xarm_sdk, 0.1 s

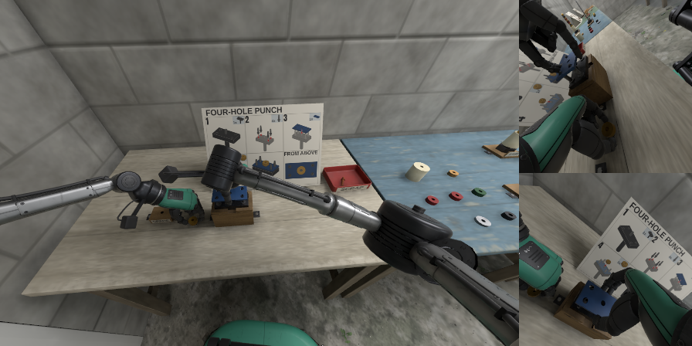R 452 122 127, 2 1 -100, 99 16 2, 45, tips 15 16 125, 24 76 125, 6 76 126, -10 43 56, -22 42 51. L 417 251 16, 0 0 -100, -34 94 0, 18, tips 15 -24 125, 15 -70 125, 6 -43 74, -10 -40 66, -21 -39 60. Base. Head 5 37. Camera 142 7 516, 71 6 -70, 8 -100 -1
right.set_servo_cartesian([451.6, 122.3, 126.8, 178.9, -0.7, 99.1])
right.set_gripper_position(395)
right.move_thumb(15.3, 16.0, 124.5)
right.move_index(23.8, 75.6, 125.4)
right.move_middle(6.3, 75.7, 125.6)
right.move_ring(-9.9, 43.4, 55.6)
right.move_little(-21.7, 41.8, 51.2)
left.set_servo_cartesian([417.2, 251.3, 15.9, 179.9, -0.2, -160.1])
left.set_gripper_position(161)
left.move_thumb(15.1, -23.6, 124.5)
left.move_index(15.3, -70.4, 125.5)
left.move_middle(6.4, -43.2, 74.2)
left.move_ring(-9.8, -40.4, 66.0)
left.move_little(-21.4, -38.8, 59.6)
base.move(0.0, 0.0, 0.0)
head.move(4.5, 37.2)

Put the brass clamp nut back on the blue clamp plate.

right.set_servo_cartesian([450.9, 121.3, 117.5, 178.8, -0.7, 99.1])
right.set_gripper_position(267)
right.move_thumb(16.2, 36.0, 120.5)
right.move_index(22.8, 64.8, 123.5)
right.move_middle(5.6, 66.0, 123.4)
right.move_ring(-10.2, 42.8, 55.7)
right.move_little(-21.3, 41.6, 51.5)
left.set_servo_cartesian([417.1, 251.2, 16.3, 179.9, -0.2, -160.1])
left.set_gripper_position(109)
left.move_thumb(15.1, -27.6, 124.5)
left.move_index(15.3, -65.4, 125.5)
left.move_middle(6.2, -43.2, 74.1)
left.move_ring(-9.8, -40.5, 65.5)
left.move_little(-21.2, -38.7, 59.7)
